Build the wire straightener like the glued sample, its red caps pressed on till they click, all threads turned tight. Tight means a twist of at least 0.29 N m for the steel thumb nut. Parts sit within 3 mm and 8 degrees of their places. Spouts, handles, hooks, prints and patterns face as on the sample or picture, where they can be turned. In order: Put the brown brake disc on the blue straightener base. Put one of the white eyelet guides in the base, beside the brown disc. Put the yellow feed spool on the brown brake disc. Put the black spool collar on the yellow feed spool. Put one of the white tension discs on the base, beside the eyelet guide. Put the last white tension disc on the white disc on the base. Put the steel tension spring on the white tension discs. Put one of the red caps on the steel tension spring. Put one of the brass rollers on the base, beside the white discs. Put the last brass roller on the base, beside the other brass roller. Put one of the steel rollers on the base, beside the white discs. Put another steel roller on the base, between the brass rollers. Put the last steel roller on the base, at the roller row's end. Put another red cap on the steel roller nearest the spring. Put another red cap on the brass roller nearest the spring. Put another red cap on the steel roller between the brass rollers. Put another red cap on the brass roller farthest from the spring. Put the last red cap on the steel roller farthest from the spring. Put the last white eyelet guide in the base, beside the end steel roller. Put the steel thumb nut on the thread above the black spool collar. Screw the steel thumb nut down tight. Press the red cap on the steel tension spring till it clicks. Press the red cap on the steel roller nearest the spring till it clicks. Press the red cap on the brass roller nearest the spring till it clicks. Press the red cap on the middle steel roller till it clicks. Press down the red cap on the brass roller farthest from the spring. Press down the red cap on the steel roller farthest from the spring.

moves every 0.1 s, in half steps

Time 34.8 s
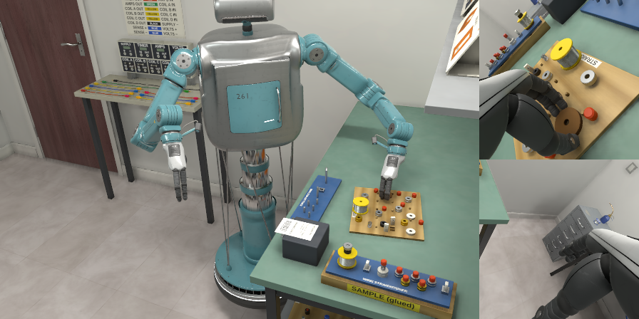C529 R445685550500600500511500401096t515488623i521606624m504606625e406676623 L616730588500600500541500591038t515481624i524427625m506428625e620672679

hold
hold
L500476500
L498448502500502500500
L482426509500514500500
L462424520500528500500
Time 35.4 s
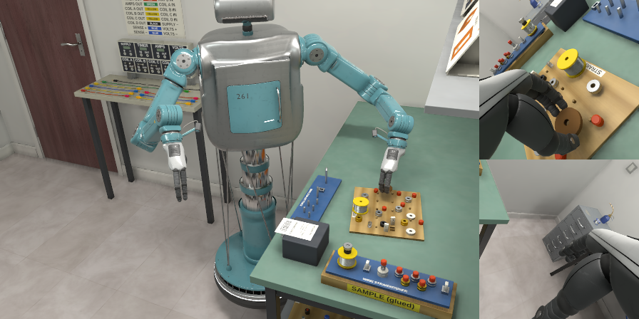C529 R445685550500600500511500401096t515488623i521606624m504606625e406676623 L614721589500600500544500590038t515481624i524427625m506428625e623668680

L449434528500536500500
L442450531500538502500
L440464531500538502500
L440470531500540500500
L440474531502540500500
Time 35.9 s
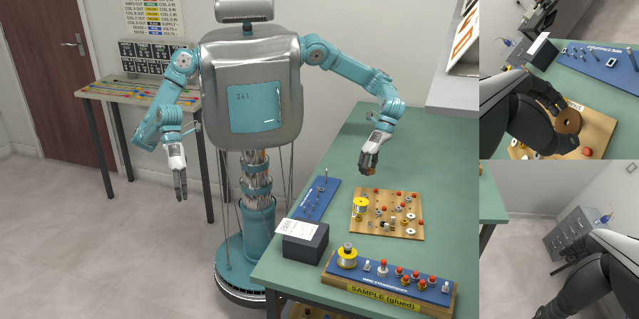C529 R445685550500600500511500401096t515488623i521606624m504606625e406676623 L601708596500600499569500572038t515481624i524427625m506428625e628662682

L442474531502540500500
L442476529500540502500
L442476529500540502500
L440476533500538500500
L438474534500538500500
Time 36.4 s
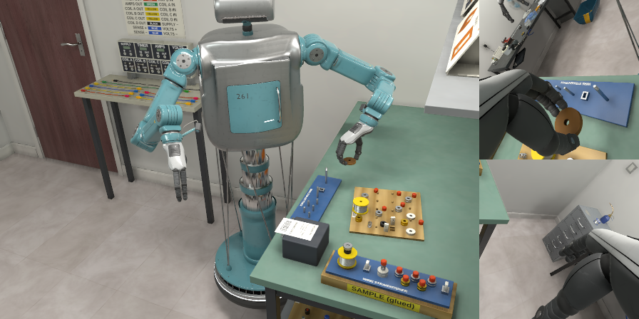C529 R445685550500600500511500401096t515488623i521606624m504606625e406676623 L584701605501600500592500540038t515481624i524427625m506428625e629660678

L431476535502540500500e494512473
L431482535502538502500
L440498529500530502500
L456512523500520500500
L476512512502510500500
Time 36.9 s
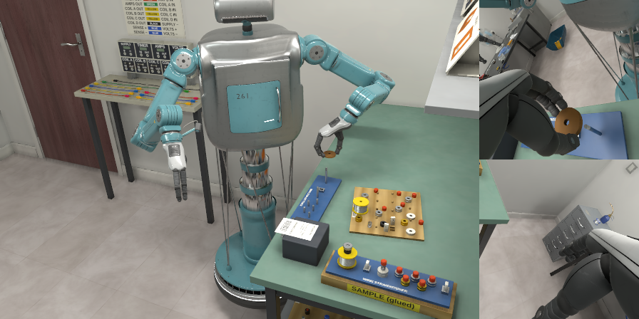C529 R445685550500600500511500401096t515488623i521606624m504606625e406676623 L568699613501600500599500511038t515481624i524427625m506428625e627664673

hold
hold
L500500500
hold
L500512500
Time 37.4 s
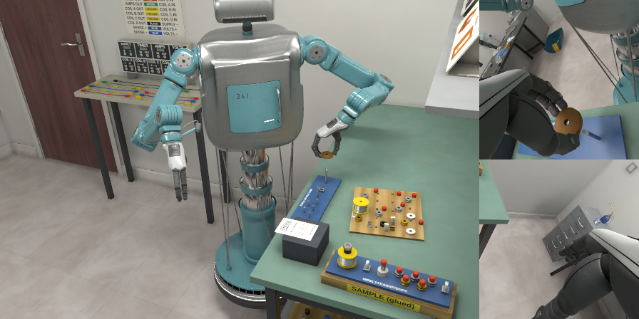C529 R445685550500600500511500401096t515488623i521606624m504606625e406676623 L567700613500600500600500510038t515481624i524427625m506428625e626664672

L498530498
L498546498
L498552498
L500544500
L500532500
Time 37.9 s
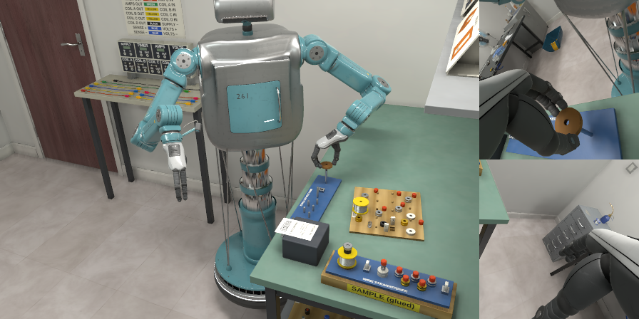C529 R445685550500600500511500401096t515488623i521606624m504606625e406676623 L567711613500600500599500510038t515481624i524427625m506428625e624668674

L500528500
L500536500
L500548500
L500558500
L500558500
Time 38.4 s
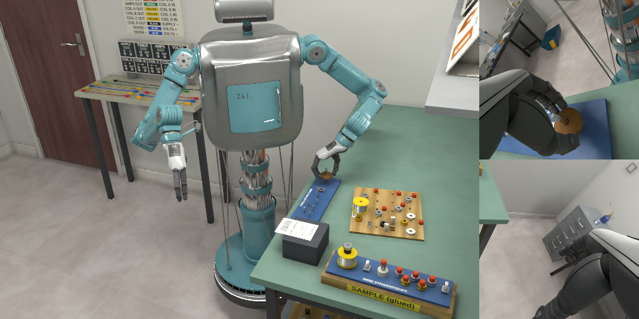C529 R445685550500600500511500401096t515488623i521606624m504606625e406676623 L567723613500600501599500510038t515481624i524427625m506428625e621671675

L500550500
L500532500
L500514500
hold
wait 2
L500500500t501498500i500501500m500501500
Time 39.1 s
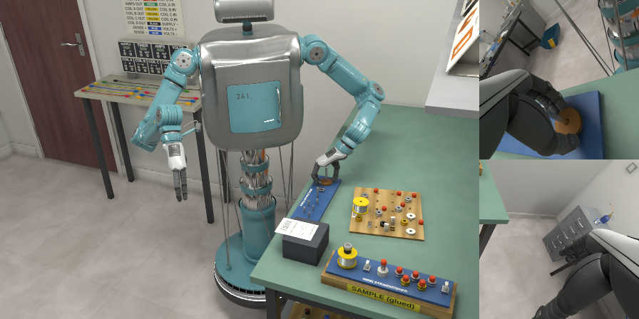C529 R445685550500600500511500401096t515488623i521606624m504606625e406676623 L567728613500600500599500510038t515481624i524427625m506428625e619674676

L500502500t500499500i500501500m500501500
Lt500501500i500499500m500499500
Lt500502500i500498500m500498500
Lt500502500i500497500m500497500
Lt500503500i500497500m500497500
Lt500502500m500496500
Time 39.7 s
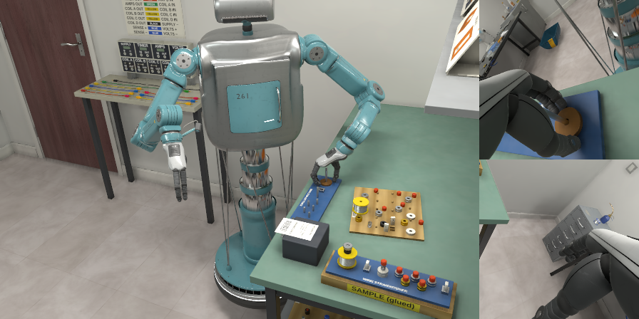C529 R445685550500600500511500401096t515488623i521606624m504606625e406676623 L567729613500600500599500510045t515484624i524424625m506425625e619674676

hold
L500488500t500492500i500506500m500506500
L500466500t500487500i500511500m500512500
L500438500t500487500i500511500m500512500
L500414500t500494500i500505500m500504500e520478491
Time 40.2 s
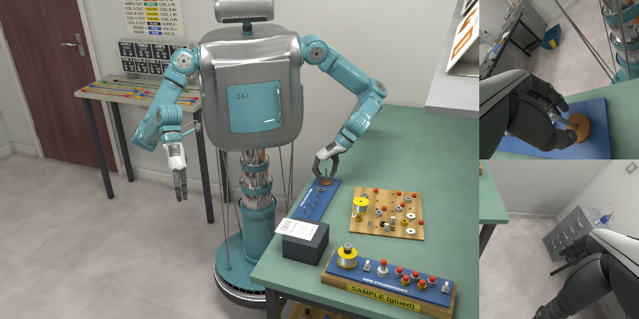C529 R445685550500600500511500401096t515488623i521606624m504606625e406676623 L567719613500600500599500510024t515473625i524434625m506434625e621671676

L507408485500496500500t501496499m500502499
L516418462500486500500t500499500i500501500m500502500
L531444438500476500500i499500500m500501500
L540476419500470502500t500497500i499502500m500501500
L543498410500466502500t500499500i500502500m500502500
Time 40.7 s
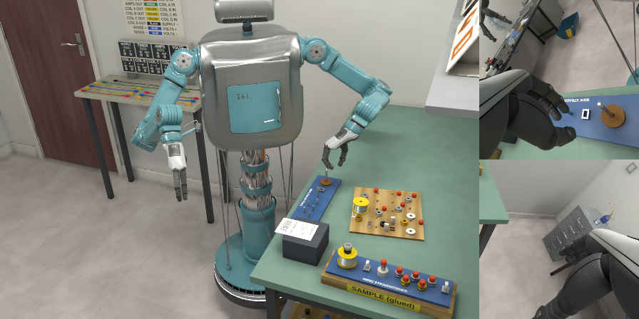C529 R445685550500600500511500401096t515488623i521606624m504606625e406676622 L574705599500600500596500528020t515470624i523435625m506436625e624668668

L542508408500464500500t500499500i501500500m500501500
L541512412500462498500t500496499i500501500m500502500
L541512416500462498500t499500500m500499500
L540512417498464500500t500497499i500502499m500501499
L538514419498464500500t500500501i500501500m500501500
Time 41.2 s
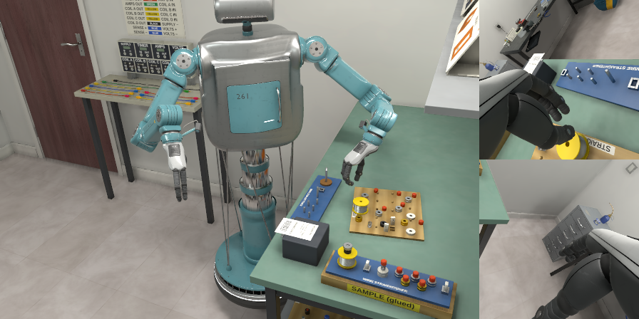C529 R445685550500600500511500401096t515488623i521606624m504606625e406676622 L584707578500600501583500555017t515468624i524436625m506437625e620671657

L538514419498462500500t500499500m500501500
L540512417498462498500t500498499m500501500
L541512414498464498500t500501500i500501500m500501500
L541514412498464500500t500498500
L543518410498464500500t500497500
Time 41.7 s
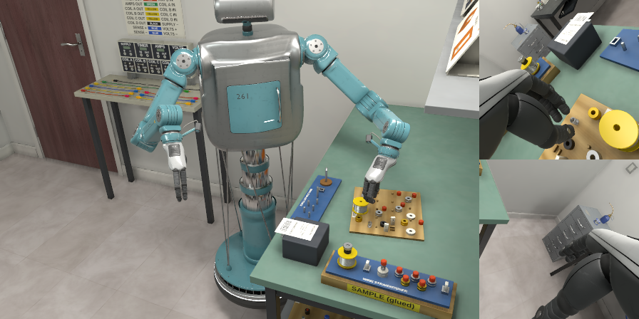C529 R445685550500600500511500401096t515488623i521606624m504606625e406676622 L595711554499600500558500581014t515467624i524438625m506439625e613671644

L543526412498466498500
L535532427498474498500t500502500i500501500
L522536451498482498500
L513530474498490498500
L506518491
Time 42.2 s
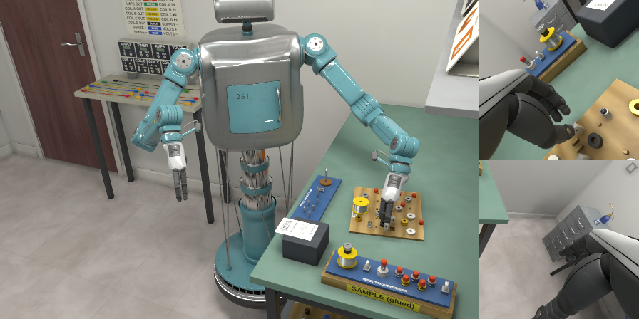C529 R445685550500600500511500401096t515488623i521606624m504606625e406676622 L602718540500600500543500590014t515467624i524438625m506439625e606669631

hold
hold
hold
L500516500500498500500
L500532500
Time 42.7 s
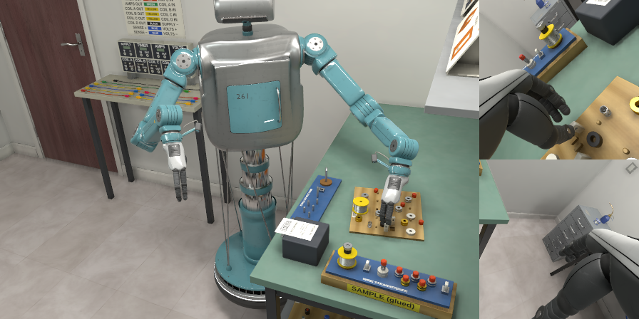C529 R445685550500600500511500401096t515488623i521606624m504606625e406676622 L602720540500600500542500591014t515468624i524439625m506439625e605669631

L500538500500498500500
L500532500
L500520500
hold
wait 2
Lt500496500i500504500m500504500
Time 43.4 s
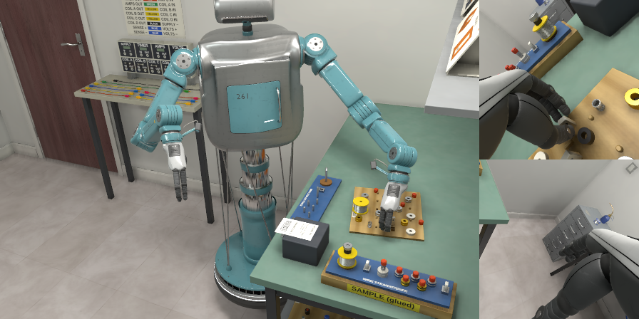C529 R445685550500600500511500401096t515488623i521606624m504606625e406676622 L602726540500600500542500591014t515468624i524439625m506439625e603670630

hold
Li500504500m500504500
Lt500497500i500504500m500504500
Lt500497500i500504500m500504500
Lt500501500i500505500m500504500
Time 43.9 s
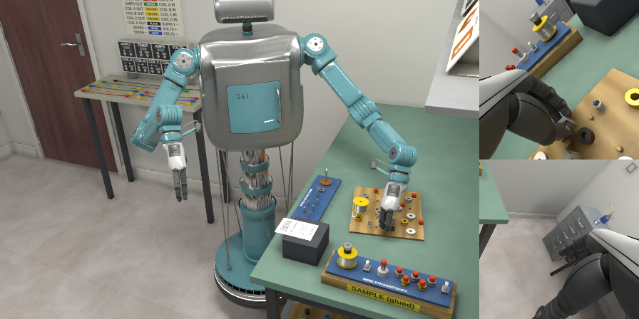C529 R445685550500600500511500401096t515488623i521606624m504606625e406676622 L602726540500600500541500591005t515464624i524444625m506444625e603670630

Lt500498500i500501500m500500499
Lt501494498i499501499m500501499
Lt501490497i499501499m500501499
Lt501492498
L500488500t500494499i499504499m500503499
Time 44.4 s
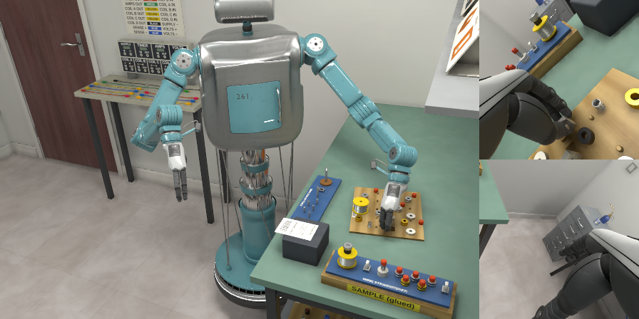C529 R445685550500600500511500401096t515488623i521606624m504606625e406676622 L602726540500600500541500591003t515462624i524444626m506444625e603670630

L500464500t500496499
L492444511
L479432531i500503499
L464440555t500495498
L451460573500502500500t500494498
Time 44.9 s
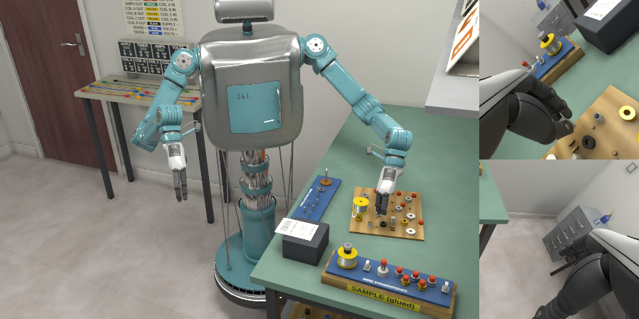C529 R445685550500600500511500401096t515488623i521606624m504606625e406676622 L598713546501600499541500591003t515463624i524445625m506445625e609671638

L443482586t500493498i499503499m500503499
L440494589502504502500
L438500589
L438500589t500494498i499504498m499504498
L440500589502502500500e505516566
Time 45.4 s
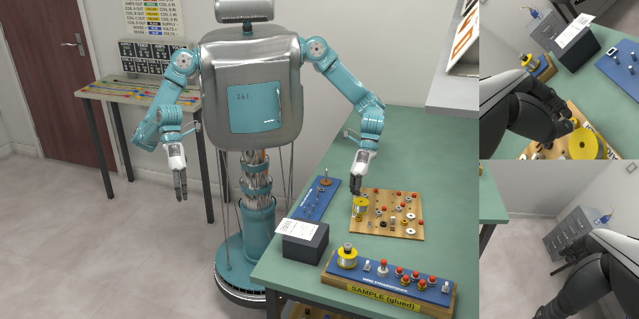C529 R445685550500600500511500401096t515488623i521606624m504606625e406676622 L582710569500600499543500590001t516462624i524445625m506445625e614676657

L440500589502504500500
L441500587
L439502587
L441512585500502500500
L446528580
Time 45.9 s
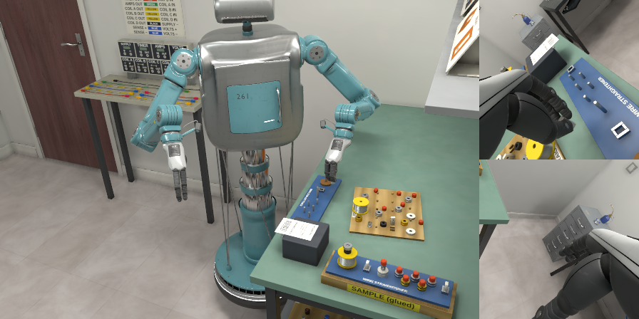C529 R445685550500600500511500401096t515488623i521606624m504606625e406676622 L567711592501600500545500589001t516461624i523446625m506445625e614679673

L459540562
L476546536502502502500
L489538514t499495499i500502500m500503499
L497520504t499496499i500501500
L500504500
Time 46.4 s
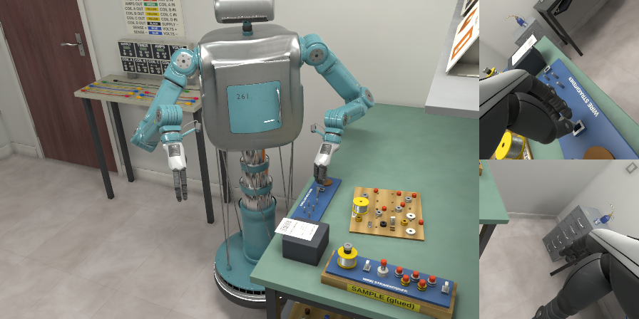C529 R445685550500600500511500401096t515488623i521606624m504606625e406676622 L561720601500600500546500589001t515462624i524446625m506445625e611681682

hold
hold
L500502500498514500500
L500504502496528501500
L500506502495536503500
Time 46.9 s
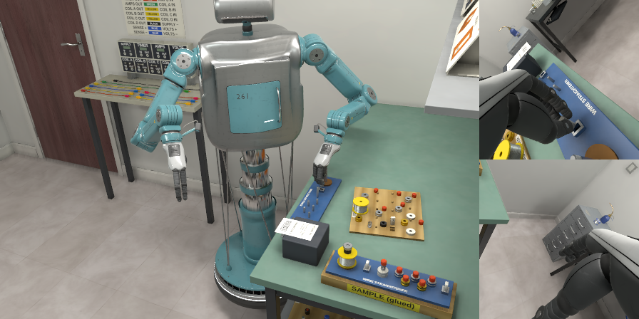C529 R445685550500600500511500401096t515488623i521606624m504606625e406676622 L561721601499600498557502582001t515462624i524446625m506445625e614679681

L500508502497536504500
L500508500497534504500e521480485
L500506500497528504500
L500504500498518502500
hold
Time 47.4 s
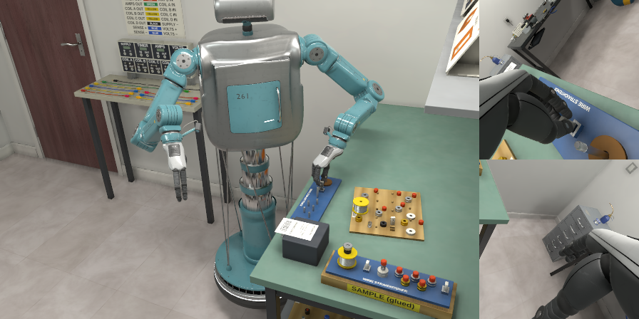C529 R445685550500600500511500401096t515488623i521606624m504606625e406676623 L560722601496600496575505566001t515462624i524446625m506445625e619674678

hold
hold
L500504502
L500508502
L500510500
L500510500
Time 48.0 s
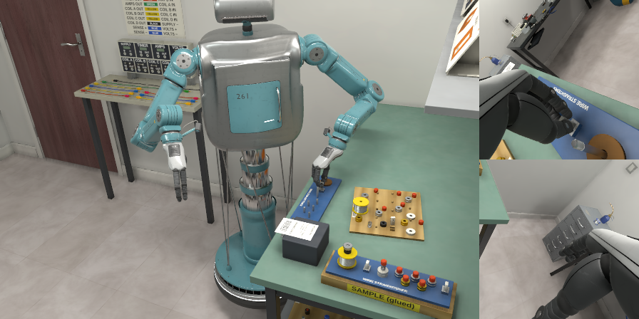C529 R445685550500600500511500401096t515488623i521606624m504606625e406676623 L560723601496600497575505566001t515462624i524446625m506445625e619674678

L500512500
L500514502
L502516502t498495498
L502516502t499494498i499503499
L502512502
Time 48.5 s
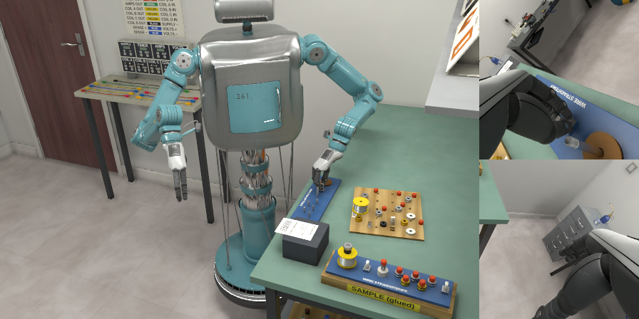C529 R445685550500600500511500401096t515488623i521606624m504606625e406676623 L561726601496600496575505566000t515461624i523447625m506445625e618675678

Lm500504498
L500500500
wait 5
L500502500t499496499i500501500m500503499
Lt500499500m500501500
Lt500501500i500499500m500499500
Lt500501500i500498500m500499500
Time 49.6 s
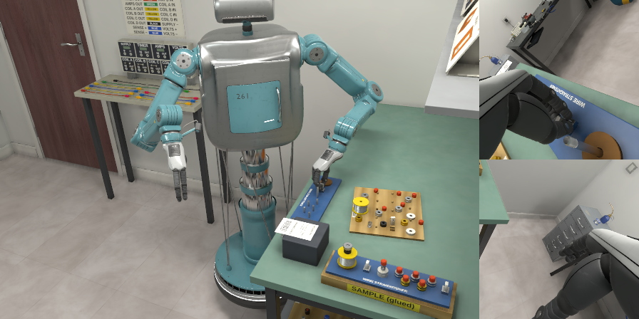C529 R445685550500600500511500401096t515488623i521606624m504606625e406676623 L560726601496600496575505566002t515462624i523447625m506444625e618675678

Lt500502500i500497500m500498500
L500502500t500503500i500497500m500497500
Lt500504500i500496500m500496500
Lt500503500
Lt500501500m500497500
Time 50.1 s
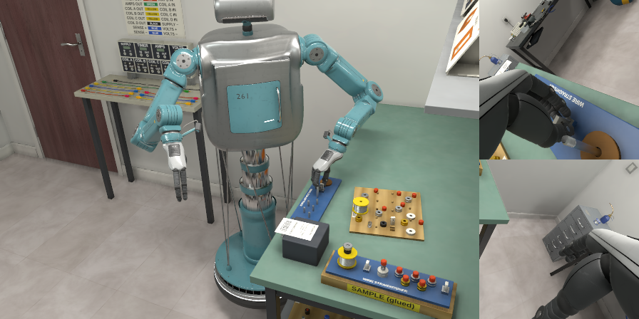C529 R445685550500600500511500401096t515488623i521606624m504606625e406676623 L560726601496600497575505566010t515466624i523442625m506440625e618675678

L500486498t500504500i500495500m500494500
L500462498t500510500i500489500m500487500
L508438491t500515500i500484500m500480499
L520422479502496500500t500518500i500481501m500481500
L537430460502494498500t500515500i500485500
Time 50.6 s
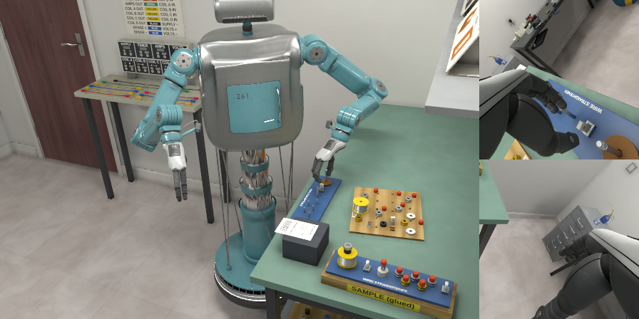C529 R445685550500600500511500401096t515488623i521606624m504606625e406676623 L563713598497600497574505567047t515483624i523423625m506419625e622671675

L555456436502490498500i500491500m500495501
L568482422502488498500
L573496417502488498500
L572504419503488496500m500501500
L570514420503488496500
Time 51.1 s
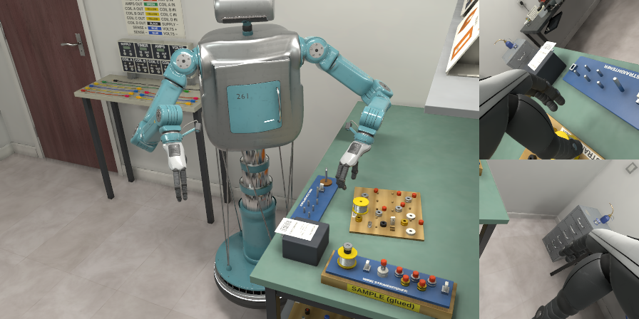C529 R445685550500600500511500401096t515488623i521606624m504606625e406676623 L580709580499600499567502574058t515489624i523417625m506416625e623668663

L558524433502490498500
L540532454500494498500
L522528477
L510516491498498498500
hold
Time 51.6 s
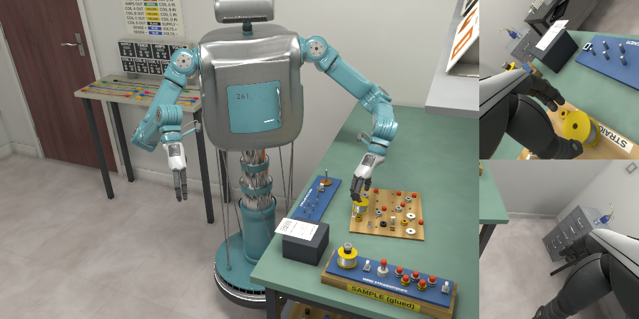C529 R445685550500600500511500401096t515488623i521606624m504606625e406676623 L589715569500600500564500577058t515490624i523417625m506417625e620670656

hold
hold
L500516500
L500530500
L500536502
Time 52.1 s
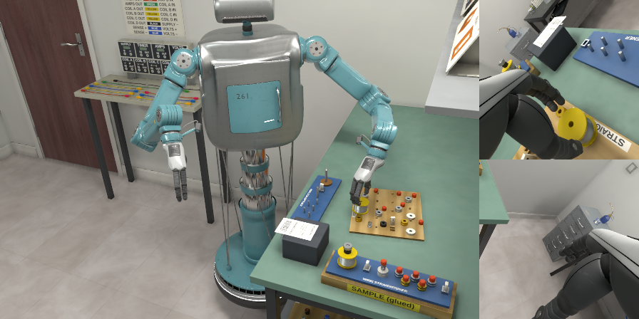C529 R445685550500600500511500401096t515488623i521606624m504606625e406676623 L589719569500600500563500577058t515490624i523417625m506417625e619671657

L500532500
L500520500
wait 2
L500500500
hold
Lt500494500i500505500m500505500
hold
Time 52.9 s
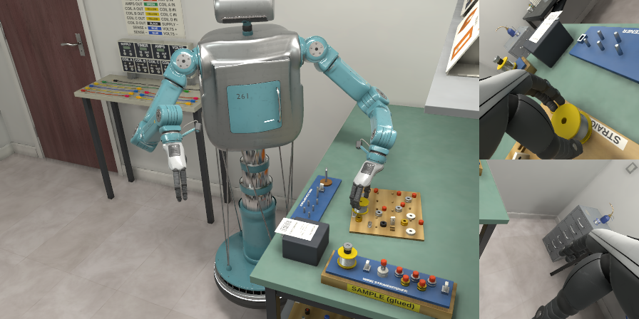C529 R445685550500600500511500401096t515488623i521606624m504606625e406676623 L589723570500600500563500577056t515489624i523418625m506418625e618672657

Li500505500m500505500
Lt500496500i500505500m500505500
Lt500501500i501500500m500502500
Lt500497500i500501500
Lt501492499i500502500m500502499
Lt501490499i499504500m500503499
L500486502t501490499i500505500m500505499
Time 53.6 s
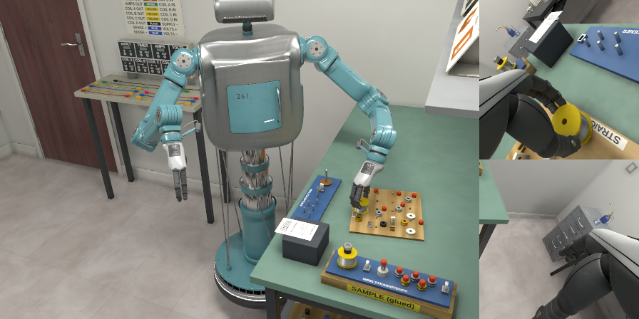C529 R445685550500600500511500401096t515488623i521606624m504606625e406676623 L589723570500600500563500577047t515484624i524422625m506422625e618672657

L497460504
L491438519500510500500t500491499
L479430543500524500500i499505499
L469436562502536500500
L464450571502540500500
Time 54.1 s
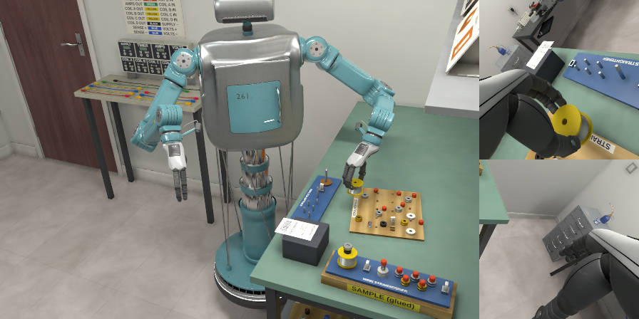C529 R445685550500600500511500401096t515488623i521606624m504606625e406676623 L585709577500600500574500567046t515484624i524423625m506423625e623666660

L463464573502540500500e518482527
L465470573500540502500
L466472571500542502500
L464472571502542500500
L461474575502540500500
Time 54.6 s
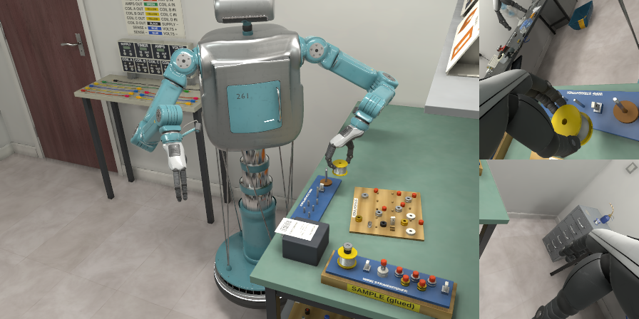C529 R445685550500600500511500401096t515488623i521606624m504606625e406676623 L575700598500600499595500533046t515484624i524423625m506423625e628661666

L460476581502540500500
L463486575502534500500
L472506558502524500500
L482514535502514502500
L491510515
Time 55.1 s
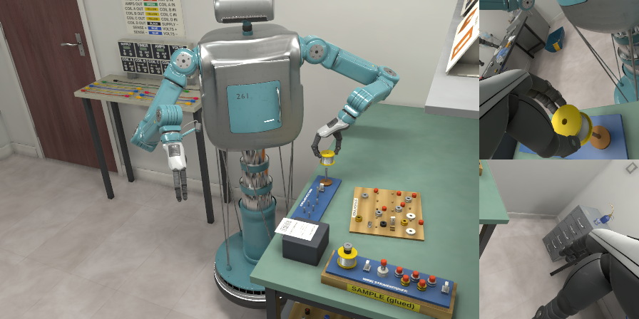C529 R445685550500600500511500401096t515488623i521606624m504606625e406676623 L567699613500600500599500510046t515484624i524423625m506423625e630658671

L497502504500502500500
hold
hold
L500516500
L500530502502500498500
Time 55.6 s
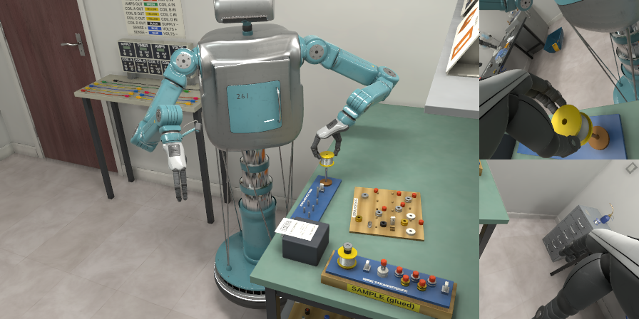C529 R445685550500600500511500401096t515488623i521606624m504606625e406676623 L567701613500600500600500510046t515484624i524423625m506423625e630658671

L500530502
L502524502
L502526502
L500534500
L498548498
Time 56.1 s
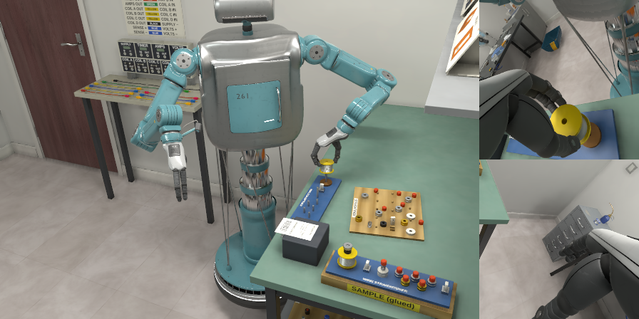C529 R445685550500600500511500401096t515488623i521606624m504606625e406676623 L567710613501600501600499510046t515484624i524423625m506423625e628661672

L500556500
L500552502
L500540502
L500522502
hold
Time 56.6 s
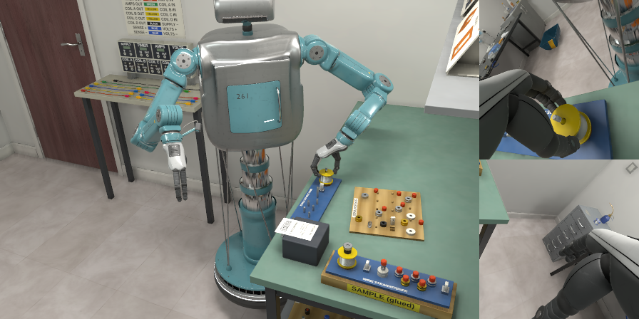C529 R445685550500600500511500401096t515488623i521606624m504606625e406676623 L567720613501600501600499510045t514484624i524423625m506423625e626666673

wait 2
L502500500t501495500i500502500m500502500
L502502500t499500500i500501500m500501500
Lt500501500i500499500m500499500
L500500500t500502500i500498500m500498500
Lt501502500i500498500m500498500
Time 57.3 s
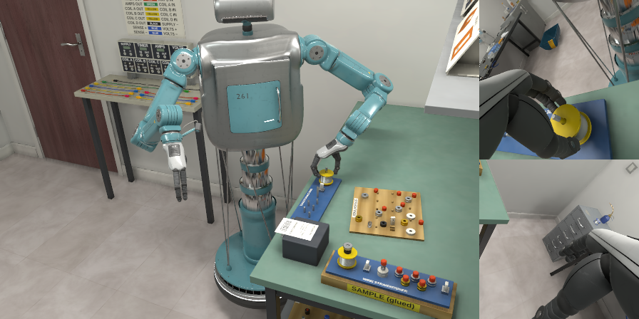C529 R445685550500600500511500401096t515488623i521606624m504606625e406676623 L567720614501600501600499510049t513486624i524421625m506421626e626666674

Lt500503500i500497500m500497500
Lt500503500
Lt501502500m500497500
L500486500t502493500i500506500m500507499
L500462500t501487500i500512500m500513499
L506440489500494500500i500512500
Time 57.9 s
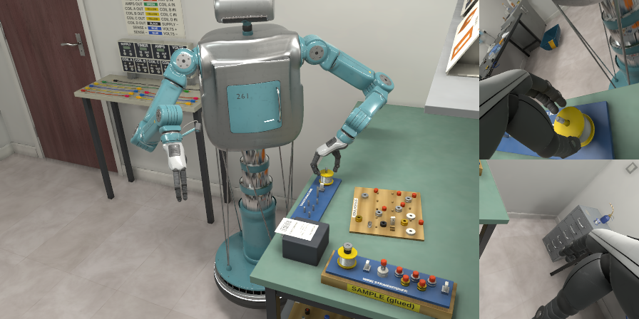C529 R445685550500600500511500401096t515488623i521606624m504606625e406676623 L567716614501600501600499510043t515482624i524424625m506425625e627664673

L515430472500484500500t500499500i500501500m501500500
L524442451500472500500t501496500i499502500m500501500
L533468439500466500500t501500500i500503500m500502500
L536492433500462502500t500496500i500505500m500505500
L536504433498460502500t500499500i500501500m501500500
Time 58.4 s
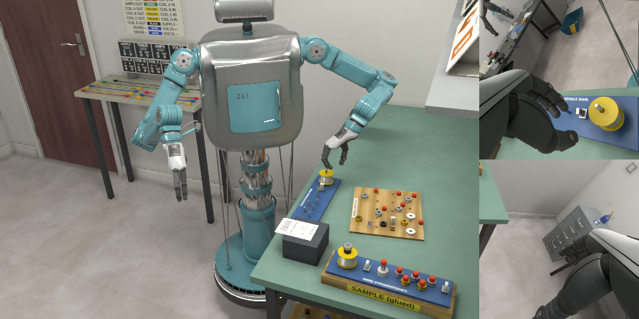C529 R445685550500600500511500401096t515488623i521606624m504606625e406676623 L574705601500600501594499534030t515476624i524432625m506431625e628661669

L533510437498460500500t500494499i500502499m500501499
L531510438500460498500t500498500i500501500m500502500
L530510442500462500500m500501500
L530510442498462500500t500496499i500503500m500502500
L530510442498460500500t499500500i500501500m500501500
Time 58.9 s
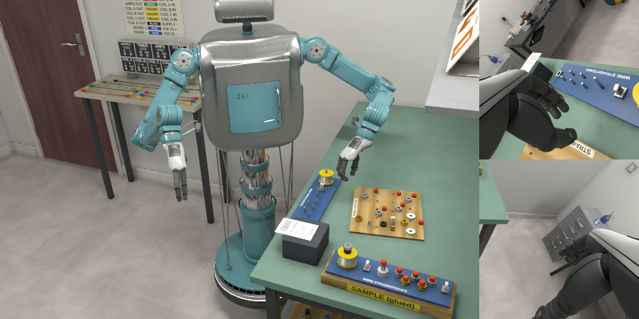C529 R445685550500600500511500401096t515488623i521606624m504606625e406676623 L582708585500600501576500565024t515473624i524433625m507433625e626665665

L530510444498460500500t500497500i500501500
L530510442498462500500t500502500i500499500e479522478
L530510442500462498500t500501500e478524474
L530510442500460498500
L530510442498460500500
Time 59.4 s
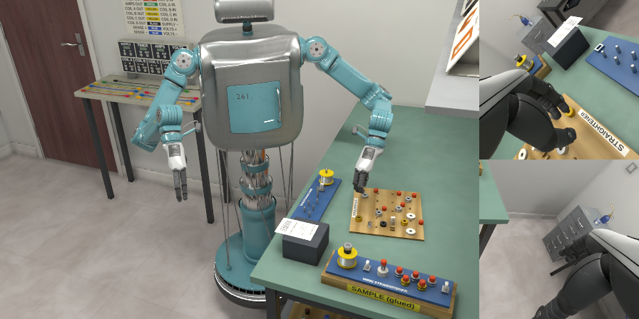C529 R445685550500600500511500401096t515488623i521606624m504606625e406676622 L590710570500600501549499587024t515472624i524434625m507433625e620670658

L532510441498462500500
L533512437498462500500
L533520435500460498500
L534528433500460498500
L530536444498466500500
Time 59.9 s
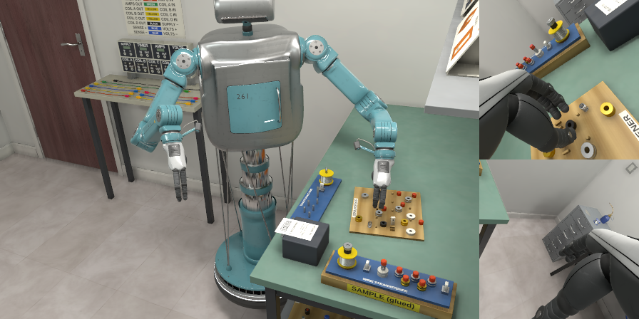C529 R445685550500600500511500401096t515488623i521606624m504606625e406676622 L599715553500600501515499599024t515472624i524434625m507433625e613674647

L521544461498476500500
L512540480498488498500
hold
L500506500
L500500500500500500500
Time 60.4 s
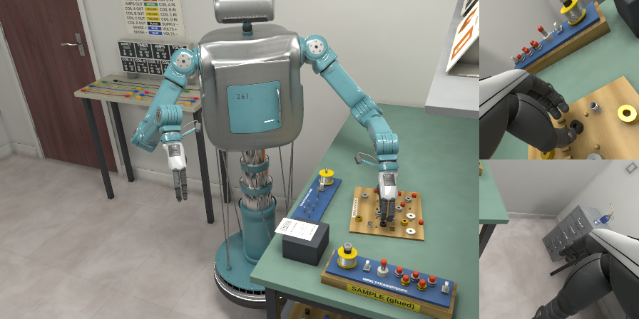C529 R445685550500600500511500401096t515488623i521606624m504606625e406676622 L602722548500600500504500600024t515472624i524434625m507433625e608675643

hold
hold
L500516500
L500532500
L500538502
